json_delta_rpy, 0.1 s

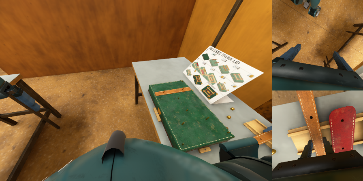R 157 -771 29, -1 0 -100, -100 -10 1, 35. L 310 331 303, 1 0 -100, -34 94 0, 110. Base. Head -10 45. Camera 109 -14 546, 70 -12 -71, -17 -98 0

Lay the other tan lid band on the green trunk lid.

{"right": {"position": {"x": 0.5, "y": 3.0, "z": 9.0}, "grip": 0.00}}
